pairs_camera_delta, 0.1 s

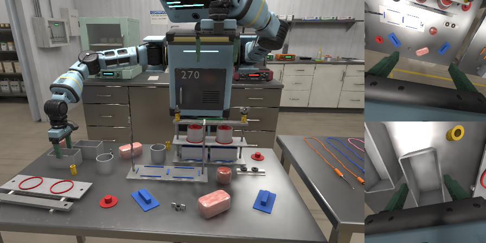R -547 137 1107, 0 94 35, -8 35 -93, 79. L 116 -214 810, 0 94 35, 100 3 -8, 110. Base. Camera 587, 0 -94 -35

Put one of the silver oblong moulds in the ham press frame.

R: position x=+0 y=+12 z=+4 rotation rx=-0.1 ry=+0.0 rz=+0.0 | L: position x=+0 y=+0 z=+0
